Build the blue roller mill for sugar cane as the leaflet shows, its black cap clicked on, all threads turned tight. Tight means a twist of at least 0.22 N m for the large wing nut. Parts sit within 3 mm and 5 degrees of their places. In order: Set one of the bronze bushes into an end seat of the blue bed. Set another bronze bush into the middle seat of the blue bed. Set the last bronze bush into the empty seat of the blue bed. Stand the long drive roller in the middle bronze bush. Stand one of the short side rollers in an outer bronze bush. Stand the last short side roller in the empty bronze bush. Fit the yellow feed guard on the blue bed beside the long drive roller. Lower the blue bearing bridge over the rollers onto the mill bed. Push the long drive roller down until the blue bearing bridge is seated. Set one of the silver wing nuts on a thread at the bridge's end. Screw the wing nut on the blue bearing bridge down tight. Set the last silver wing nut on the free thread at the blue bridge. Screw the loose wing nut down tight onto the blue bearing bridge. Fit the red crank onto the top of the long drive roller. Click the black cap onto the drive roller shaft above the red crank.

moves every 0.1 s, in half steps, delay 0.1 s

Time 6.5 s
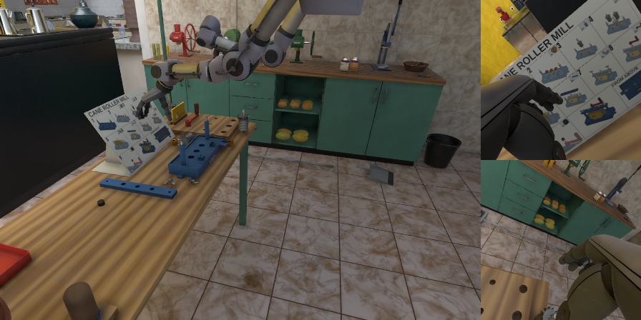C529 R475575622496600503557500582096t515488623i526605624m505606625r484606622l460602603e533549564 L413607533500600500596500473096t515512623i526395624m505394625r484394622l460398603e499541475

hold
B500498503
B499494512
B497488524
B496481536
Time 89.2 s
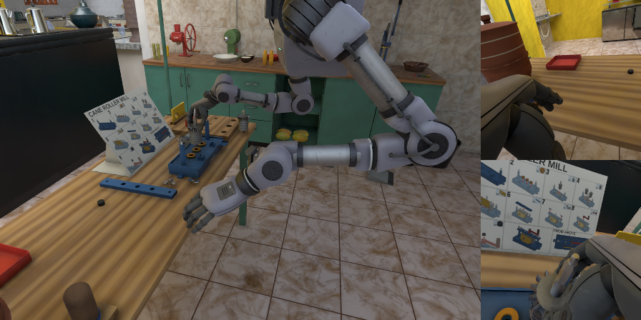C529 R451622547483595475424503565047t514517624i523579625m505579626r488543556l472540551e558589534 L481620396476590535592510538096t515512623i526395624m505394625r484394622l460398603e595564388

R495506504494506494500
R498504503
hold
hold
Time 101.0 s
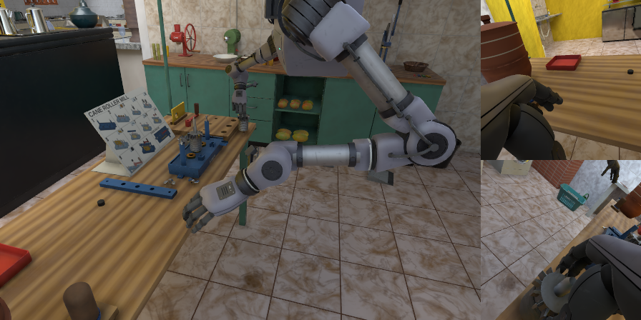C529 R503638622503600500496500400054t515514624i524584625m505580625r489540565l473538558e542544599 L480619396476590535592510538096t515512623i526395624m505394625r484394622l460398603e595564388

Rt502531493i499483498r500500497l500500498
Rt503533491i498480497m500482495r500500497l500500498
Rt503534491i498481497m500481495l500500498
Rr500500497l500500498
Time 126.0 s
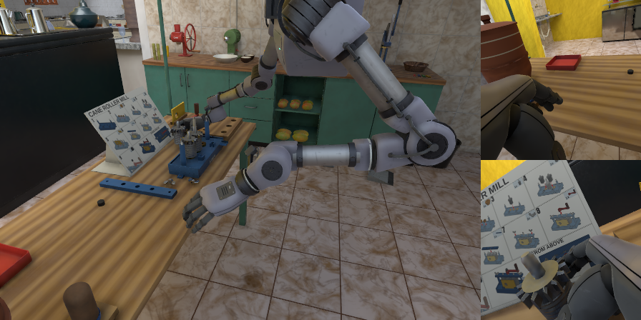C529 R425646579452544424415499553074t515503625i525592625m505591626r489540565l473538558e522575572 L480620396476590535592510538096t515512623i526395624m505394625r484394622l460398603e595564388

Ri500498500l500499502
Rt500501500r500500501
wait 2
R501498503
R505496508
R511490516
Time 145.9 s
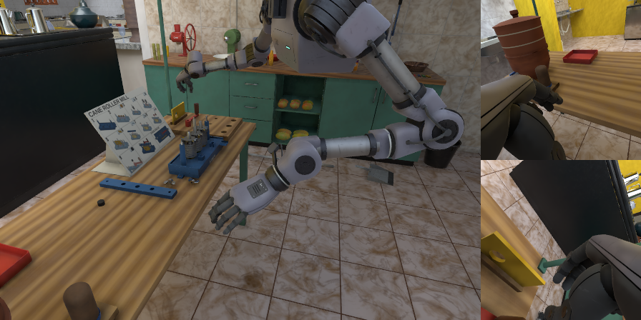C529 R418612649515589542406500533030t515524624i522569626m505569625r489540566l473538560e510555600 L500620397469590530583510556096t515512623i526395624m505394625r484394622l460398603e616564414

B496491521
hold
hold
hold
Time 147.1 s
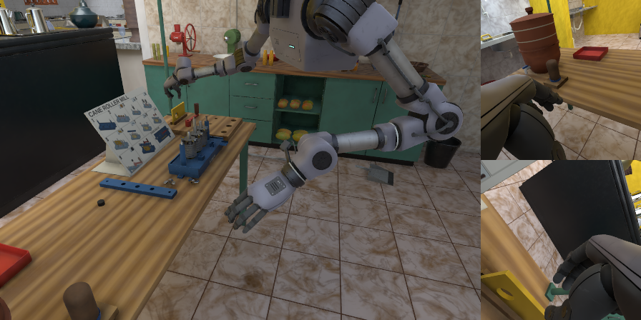C529 R408621644512589544404500527030t515524624i522569626m505569625r489540566l473538560e503562594 L505619398468590528579510560096t515512623i526395624m505394625r484394622l460398603e618564419

hold
hold
hold
R502522501
R503542502
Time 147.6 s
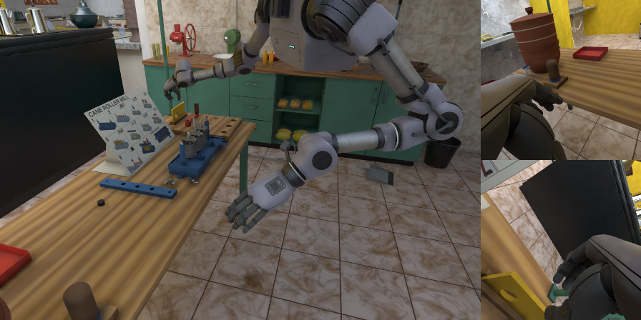C529 R408622644512589544404500527030t515524624i522569626m505569625r489540566l473538560e502563593 L505620398468590528579510560096t515512623i526395624m505394625r484394622l460398603e618564419

R504550500
R503542502
R501534503
R500528500
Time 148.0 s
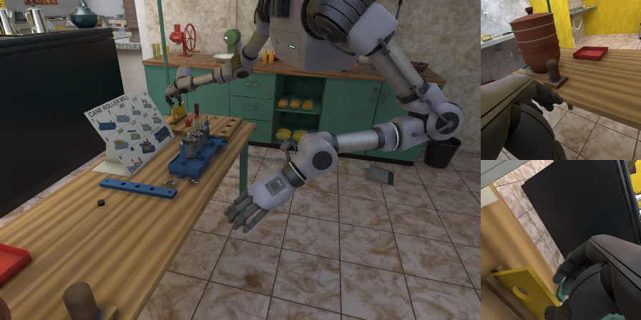C529 R409631644512589544404500527030t515524624i522569626m505569625r489540566l473538560e499567587 L505619398468590528579510560096t515512623i526395624m505394625r484394622l460398603e618564419

R500518500
hold
hold
Rt500503500i500497500m500498500
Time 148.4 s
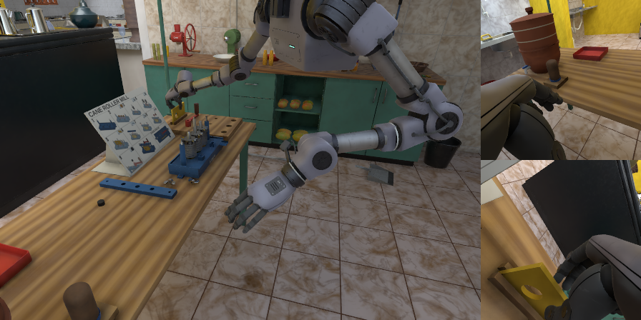C529 R409634644512589544404500527030t515524624i522569626m505569625r489540566l473538560e498568586 L505620398468590528579510560096t515512623i526395624m505394625r484394622l460398603e618564419

Rt500506500i499494500m500495500
Ri499494500m500495500
Rt500505500i499493500m500495500
Rt500504500i499493500m500495500
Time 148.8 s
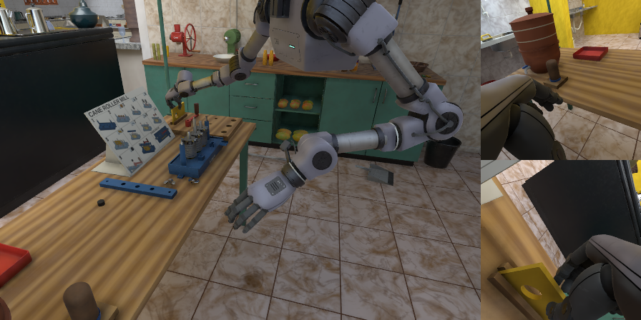C529 R409634644512589544404500527019t515530624i522563626m505564625r489540566l473538560e498568586 L505620398468590528579510560096t515512623i526395624m505394625r484394622l460398603e618564419

Rt500504500i499493500m500495500
Rt500504500i499493499m500495500
Rt500505500i499493499m500494500
Rt500505500i499494500m500494500
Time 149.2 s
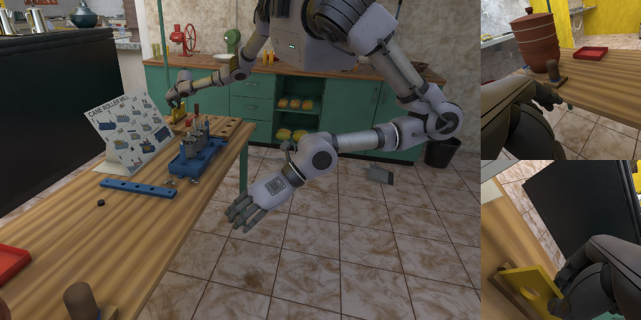C529 R409634644512589544404500527007t515534625i521555626m505557626r489540566l473538560e498568586 L505620398468590528579510560096t515512623i526395624m505394625r484394622l460398603e618564419

Rt500500499i500499500m500494500
Rt500503499i500497499m500499499
Rt501513496i499491496m500495497r500500498l500500499
Rt503526491i499489495m500492495r500500497l500500497
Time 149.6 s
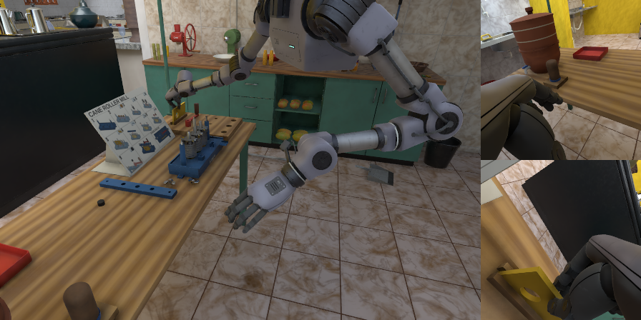C529 R409634644512589544404500527005t514533625i521552626m505553625r489540566l473538560e498568586 L505620398468590528579510560096t515512623i526395624m505394625r484394622l460398603e618564419

Rt504532486i499487493m500489493
Rm500490494r500500497
Ri499486493r500500497l500500498
Rt504528488i499484493m500489494l500500498
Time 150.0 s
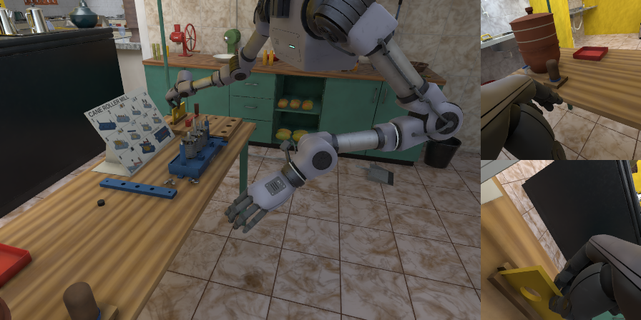C529 R409634644512589544404500527002t514537624i521554626m505554624r489540562l473538557e498568586 L505620398468590528579510560096t515512623i526395624m505394625r484394622l460398603e618564419

Rm500488494r500500497l500500498
Rl500500498
hold
Rr500501497l500501498
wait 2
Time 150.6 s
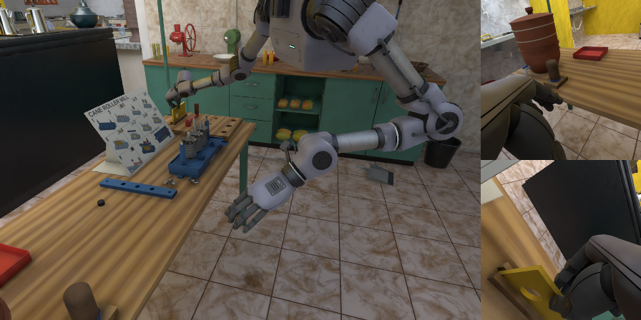C529 R409634644512589544404500527003t514537624i521554626m505554624r488541558l473538553e498568586 L505620398468590528579510560096t515512623i526395624m505394625r484394622l460398603e618564419

Rr500501499l500501498
R500498500
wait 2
R499472502
R499442502
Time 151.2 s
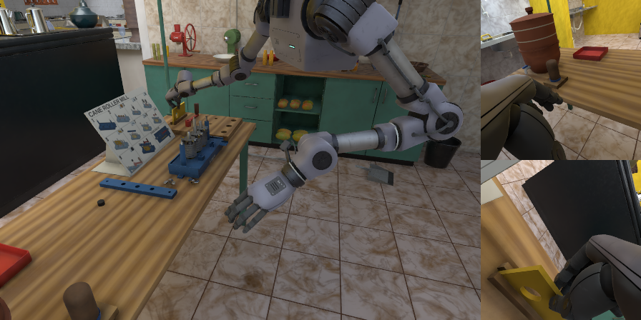C529 R409634644512589544404500527003t514537624i521554626m505554624r488542556l472539551e499567587 L505619398468590528579510560096t515512623i526395624m505394625r484394622l460398603e618564419

R500416504
R499402502
R500392500
R500384500
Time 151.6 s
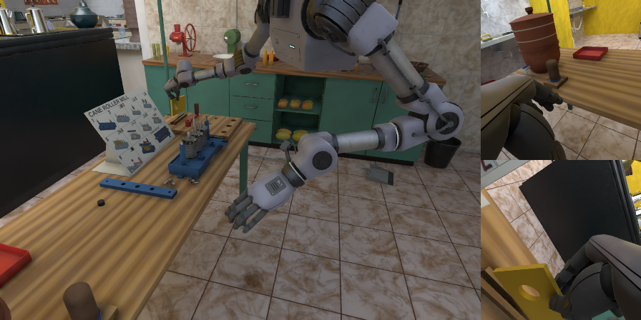C529 R409616644512589544404499527002t514537624i521554626m505554625r488542556l472539551e505557599 L506619398468590528580510560096t515512623i526395624m505394625r484394622l460398603e618564419

R499388502
R499394502
R499416502
R500438500
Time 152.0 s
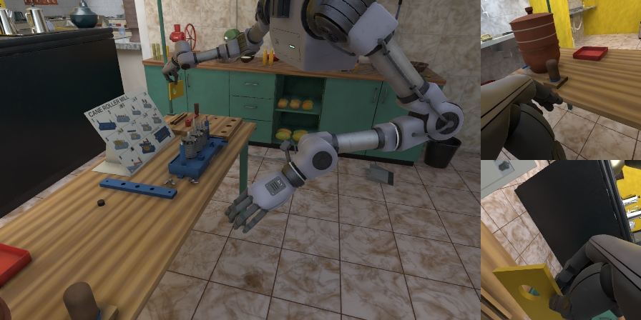C529 R409593644512589544404499527002t514537624i521554626m505554625r488542556l472539551e508536612 L505619398468590528580510560096t515512623i526395624m505394625r484394622l460398603e618564419

R498466499
Rt505527488i499483492r500501499l500501500
R498498499498500499500
hold
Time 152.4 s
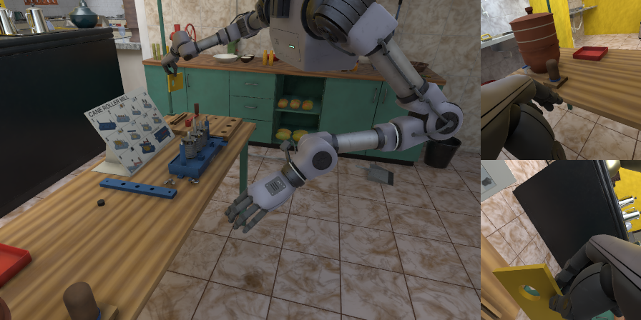C529 R408589644512589544404500527002t515537624i521554626m505554625r488543556l472540551e507527614 L505620398468590528579510560096t515512623i526395624m505394625r484394622l460398603e618564419

hold
B500501499
B499507496
B496518489
